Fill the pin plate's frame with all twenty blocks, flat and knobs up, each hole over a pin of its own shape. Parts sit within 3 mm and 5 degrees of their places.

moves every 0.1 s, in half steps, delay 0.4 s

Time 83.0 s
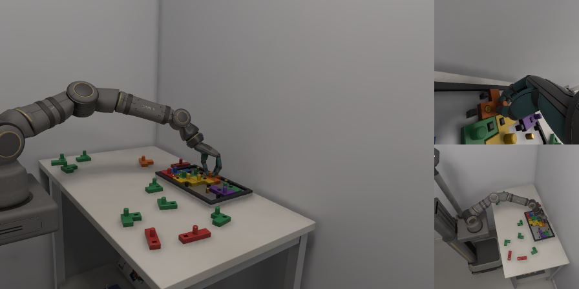C515 R502600531507600497599493487006t512528605i520547605m506548606e401539505

Rt500498500i500502500m500502500
Rt500498500i500502500m500503499
Rt500497500i500503500m500503500
Rt500497500i500505500m500505500
Rt500499500i500505500m500503500
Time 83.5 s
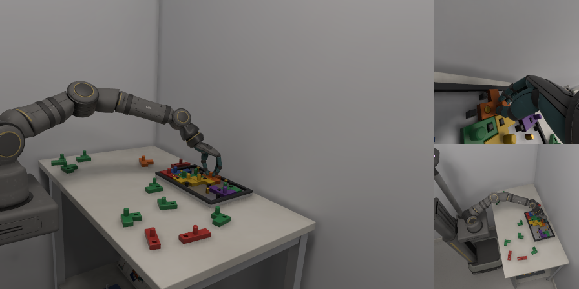C515 R502599531507600497599493487009t513527605i520548605m506549606e401539505

Rt500502500i500501500m500500499
R499482499t500498500i500505500m500503500
R499456499i500504500m500503500
R495440485501506501500
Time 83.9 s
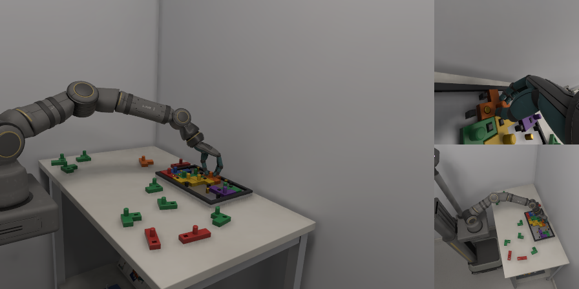C515 R502599531507600497599493487016t512524605i520552605m506553606e401539505

R488444462501516501500
R475464421500534500500
R460482383500550500500e450470514
R450492352500564500500
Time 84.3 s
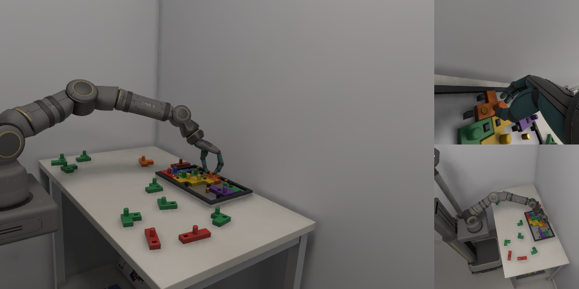C515 R502595531507600497599493487021t512523605i520556605m506556606e401538504

R447496338500572500500
R445498331499574499500
R445500331499574499500
R444500333497574500500
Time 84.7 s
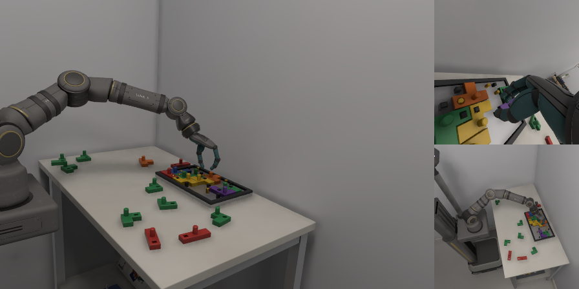C515 R497590517506600497594494467023t512522605i520557605m506557606e395532504

R445498331497574500500
R445498331497574500500
R445500331499574499500
R444502333499574499500
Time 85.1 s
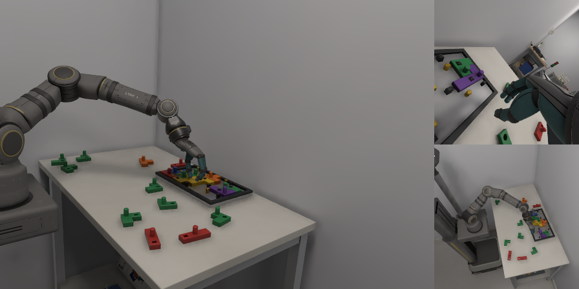C515 R488589489505600495572493431023t512522605i520557605m506557606e389529506

R445506334499574499500e553520483
R450516350499568501500e560526481
R458532373499556501500
R472538412499538501500
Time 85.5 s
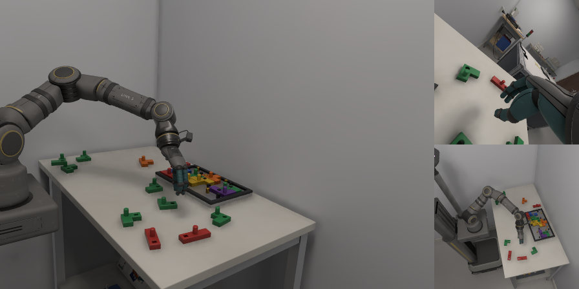C515 R479589460503600493536493407023t512522605i520557605m506557606e390529505

R482538449497522500500
R492528476499510499500
hold
hold
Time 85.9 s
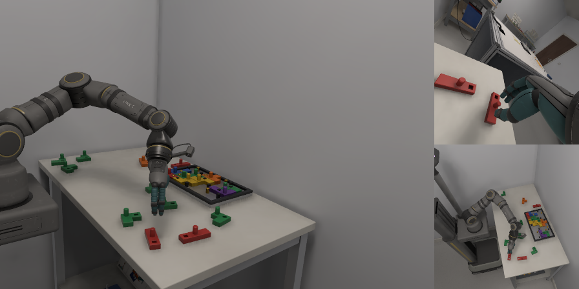C515 R471593435500600493499493400023t512522605i520557605m506557606e400532502

hold
hold
hold
hold
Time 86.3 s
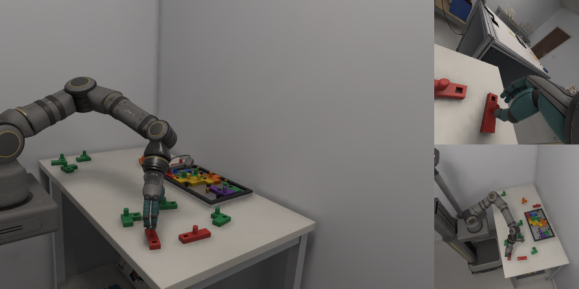C515 R469597431500600492492492401023t512522605i520557605m506557606e404535501

R501500501
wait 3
R501516501t501506500i500496500m500496500
R501530501500500503500t501507500i500495500m500494500
R500534500t500507500i500495500m500494500
R500526500t500507500i500495500m500494500
Rt500506500i500495500m500494500
Rt500501499i500494500m500499499
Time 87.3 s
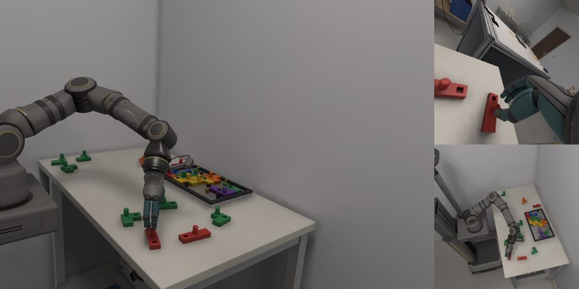C515 R469598431500600492492492401021t512523605i520556605m506556606e404535501

Ri500494500
Rt500506498i499499499m499496498
Rt500510498i499499499m499494499
Rm500495499
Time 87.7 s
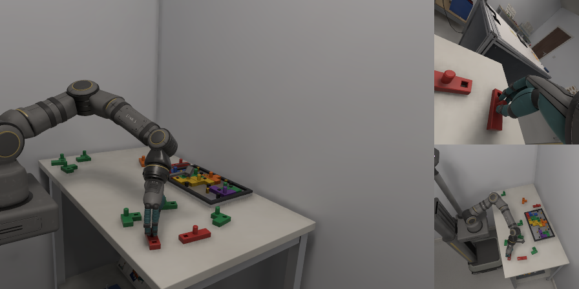C515 R469603431498600492492492401008t513530605i520550606m506550606e405537501

Rt501508498
Ri499497499m500495498
R500482500
R500450500t500508498
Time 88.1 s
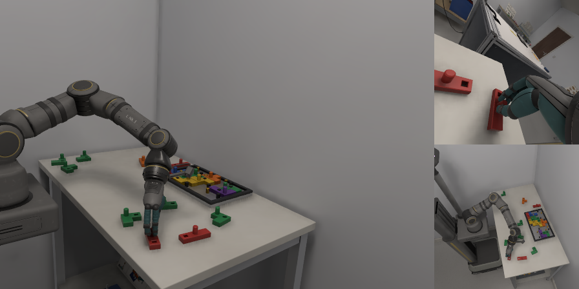C515 R469603431499600492492492401006t513530605i520549606m505549606e405537501

R502424504
R503416511500496500500t500507498
R508430539500484500500
R514452580500466500500
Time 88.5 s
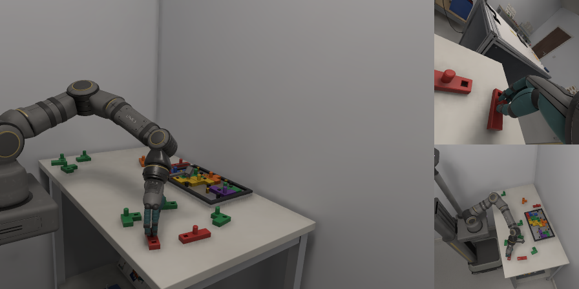C515 R469602431498600492492492401006t513531605i520549606m506550606e405537501

R520472621500448500500t499507498
R523488645500438500500
R522496655500432500500
R521498659500430500500
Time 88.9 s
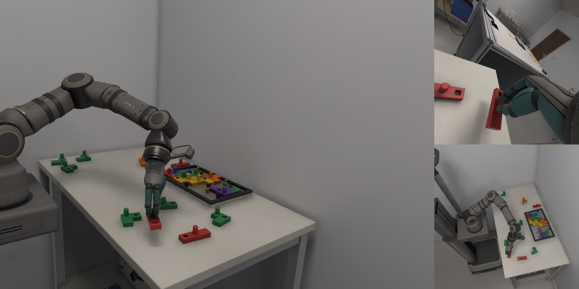C515 R470589433499600492495492400006t513531605i520549606m506550606e401532501

R518500662501428501500e431486513
R517500663503426500500
R515500662503426500500
R512498659503426500500t500508498i500497499
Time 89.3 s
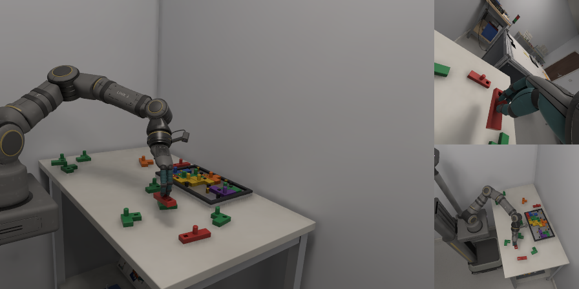C515 R473586456502600492528492404006t513531605i520549606m506550606e388528506

R509500660500424500500t500509497m500494498
R508500661500424500500
R505500661501422499500
R502498661503422500500
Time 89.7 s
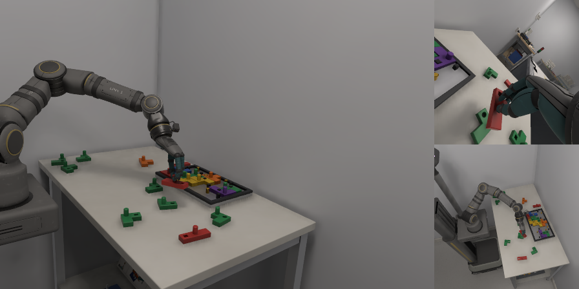C515 R476586484505600494566492425006t513531605i520549606m506550606e377525507

R501500660503422500500
R498502660501422501500
R496508645503426500500
R495516622503436500500
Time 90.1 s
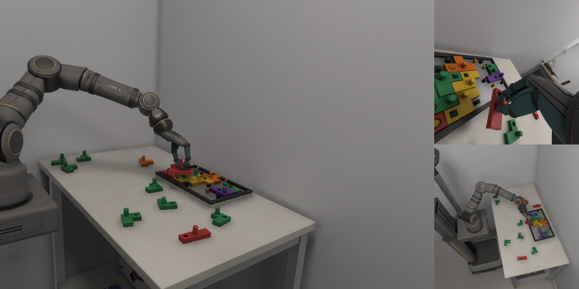C515 R477586512507600496592492462006t513531605i520548605m506550606e374522506

R497520587503454500500
R500522551503474500500
R501518523501488501500
hold
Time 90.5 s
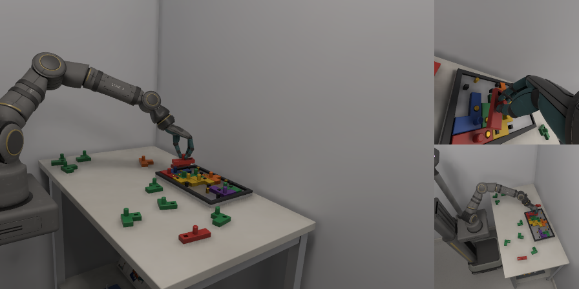C515 R476587542507600500599493512006t513531605i520548605m506550607e380520503

hold
hold
hold
hold
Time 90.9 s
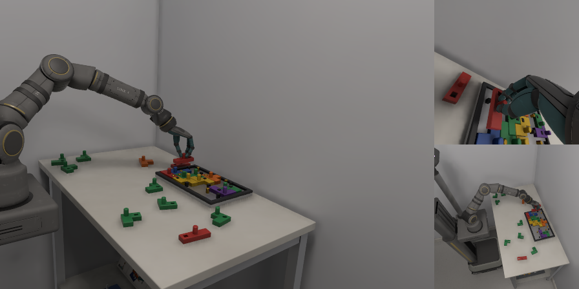C515 R475590551507600502596492527006t513531605i520548605m506550607e383521503

hold
R501500496
hold
hold
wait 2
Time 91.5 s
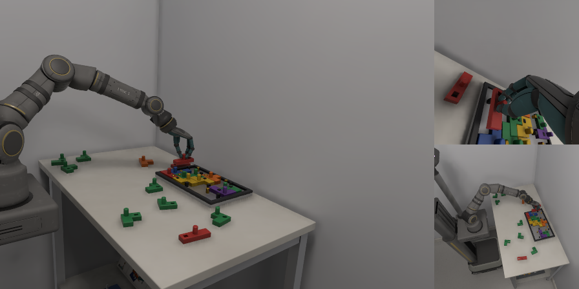C515 R475591551507600502596493528006t513531605i520548605m506550607e383521503

R497506500493498496500
R496514502486498495500
R496520502486498495500
R499520499
R501518499
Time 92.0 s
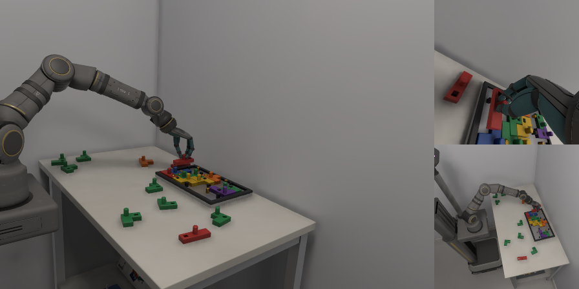C515 R475591551507600502596493528006t513531605i520548605m506550607e383521503

R501516499
R503518500
R503518500
R503518500
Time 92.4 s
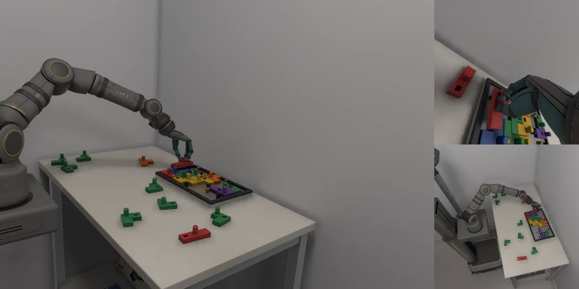C515 R475594551510599495595492529006t513531605i520548605m506550607e382524505

R501518499
hold
hold
hold
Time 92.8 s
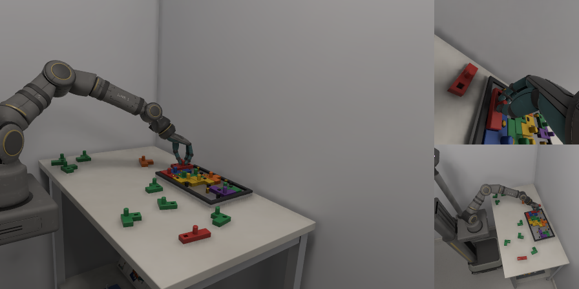C515 R475598551510599495595492529006t513531605i520548605m506550607e383526506

R500500500
hold
hold
hold
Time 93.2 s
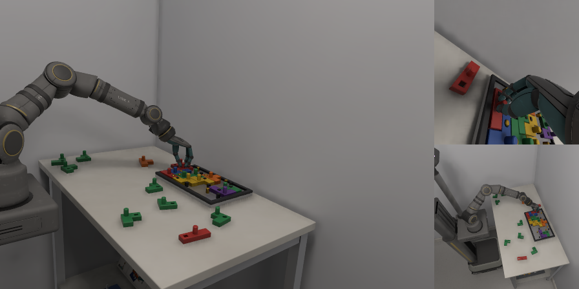C515 R475599551510599495595492529006t513531605i520548605m506550607e383526507

R501498499t500506498m499495498
R501496499t500502500i500499500m500498500
Rt500499500i500501500m500501500
Rt500499500i500502500m500502500
Rt500499500i500502500
Rt500498500i500503500m500503500
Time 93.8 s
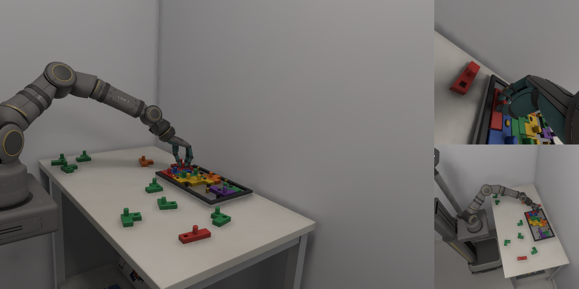C515 R475600551510599495595492529006t513531605i520548605m506550607e383527507

Rt500494500i500505500m500505500
Rt500495499i500504500m500503499
Rt500497499
Rt500501499i500499500m500498499
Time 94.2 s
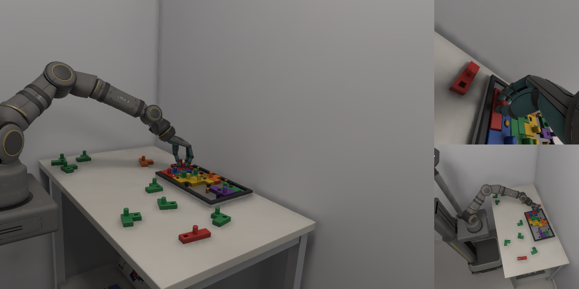C515 R475599551510599495595492529010t513529605i521550606m506552607e383526507

R501480499t500497500i499503500m500502500
R499456499m500502500
R485444508501506501500
R461450522501516501500i500501500
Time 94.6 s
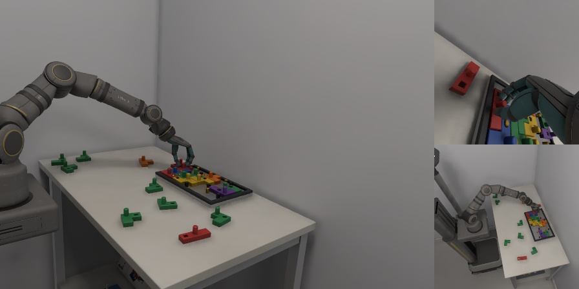C515 R475599551510599495595492529018t513524605i521555606m506555606e383526507

R424468545504534501500
R386484567506552500500e403548544
R360496581508562500500e400568547
R347502588507568498500
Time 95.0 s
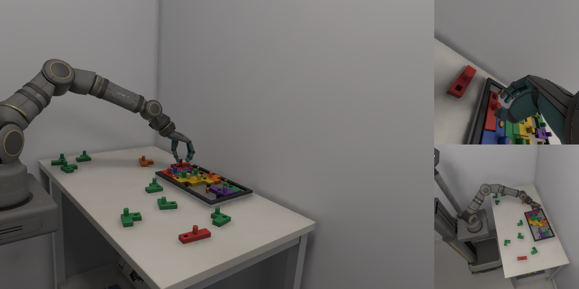C515 R474593552509599495596492528023t513522605i520557606m506557606e380524506

R360516581507562498500
R381530565504552498500
R420538544503536500500
R454536523503522500500
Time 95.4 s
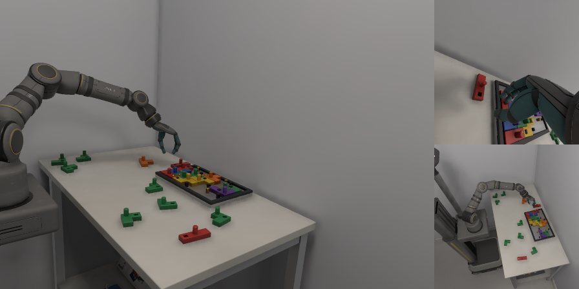C515 R458590561508600496600493503023t513522605i520557606m506557606e368530511

R481526509
R494514503
hold
hold
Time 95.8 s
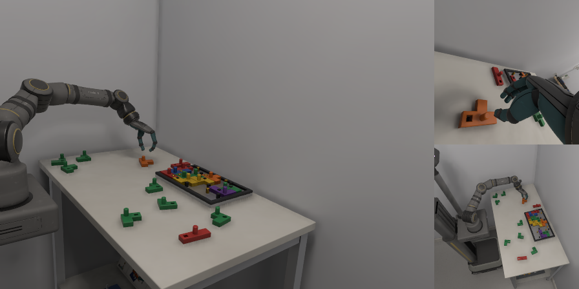C515 R436594573508600497596492472023t513522605i520557606m506557606e361542516

hold
R501516499499500501500t500505500i500495500m500495500
R501530499t500506500i500494500m500494500
R501534499t500506500i500494500m500494500
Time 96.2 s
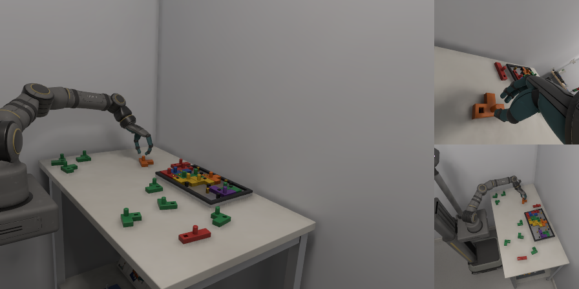C515 R434597574508600498594492467023t513522605i520557606m506557606e361544516

R501526499t500505500i500493500m500493500
R501514499t500505500i500494500m500494500
Rt500505499i500493499
Rt500502499i500497499m500497498
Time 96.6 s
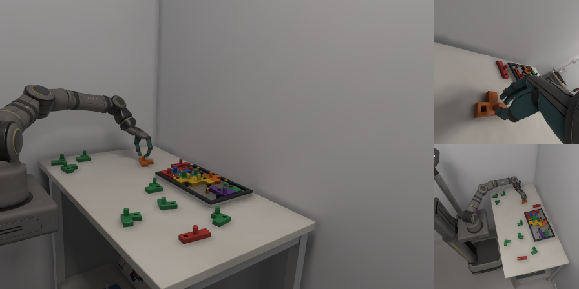C515 R434600574507600497594492467014t513526605i520553606m506552606e361545517

Rt500506498i499497499m499495498
Rt501508498i499497499m499495498
hold
Rt501507498m500496498
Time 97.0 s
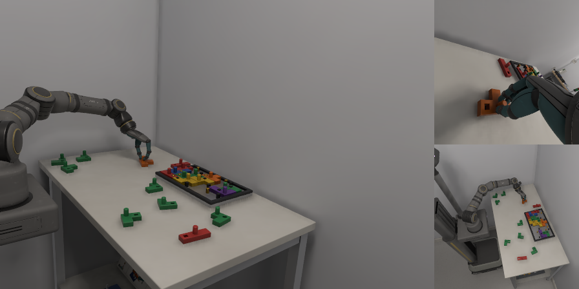C515 R434603574507600497594492467007t513528605i521547606m506548606e361547517

hold
R501482499
R501450499
R505422494500498500500
R511414488
R529428465500494500500
R555450431500490500500
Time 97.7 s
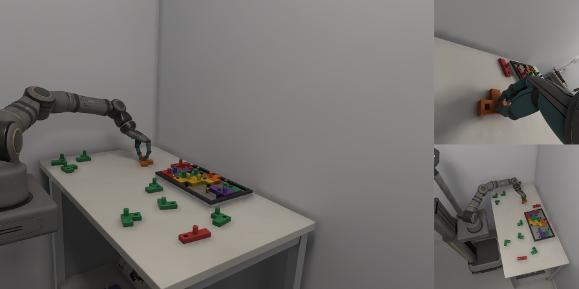C515 R433602574507600497594492467006t513529605i520547606m506548606e361546517

R580472397500484500500e480438474
R597488375500482500500
R604496365500480500500
R608498360500480500500
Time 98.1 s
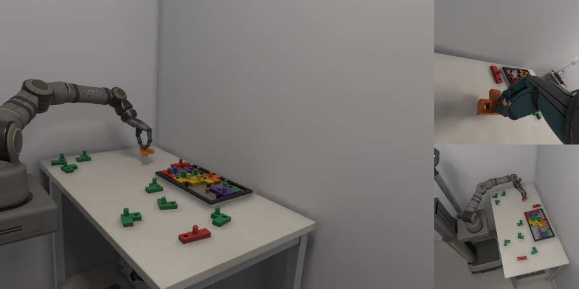C515 R435589573507600497595492469006t513529605i520547606m506548606e361540515

R608500360500480500500
R608500360501480499500
R608500360501480499500
R606502362500480500500
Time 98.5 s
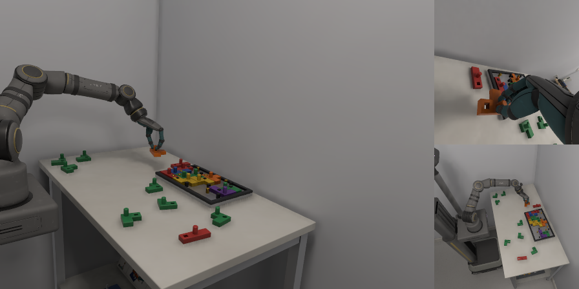C515 R451586554507600498597493478006t513529605i520547606m506548606e360529510

R597508375500480500500
R583516394501484499500
R559520423501488499500
R536520454
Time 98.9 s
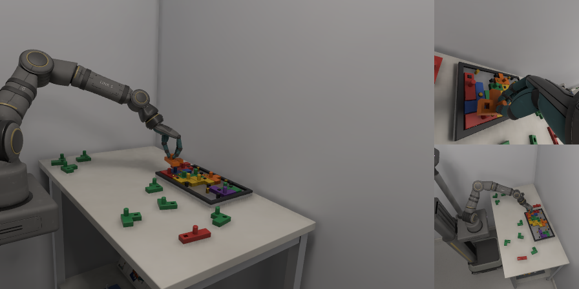C515 R469586530507600500599493491006t513529605i520547606m506548606e370518502

R516516479
hold
Rt499507498i499496498
R501500499
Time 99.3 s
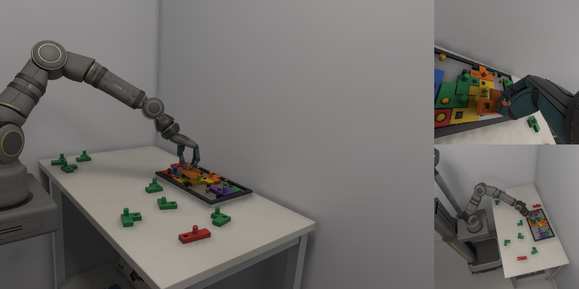C515 R484589511507600500600493500006t513529605i520547606m506548606e385512492

hold
hold
R503508500497496500500
R503516500496492499500
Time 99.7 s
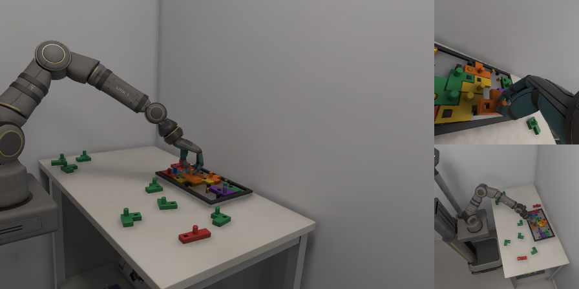C515 R486591509507600501600493502006t513529605i520547606m506548606e388512491

R503522500
R501522499497496500500
R501520499
R501518499
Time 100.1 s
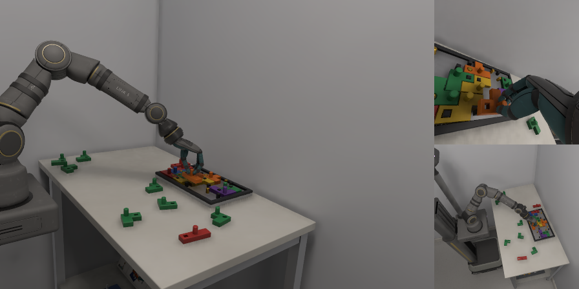C515 R486591509507600500600493502006t513529605i520547605m506548606e388512491

R500516500
R499516501
R500518500
R500518500
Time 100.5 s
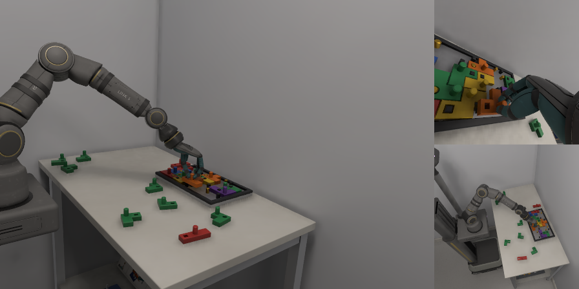C515 R487595509508600498600493506006t513529605i520547605m506548606e390513491

R501514499
hold
hold
hold
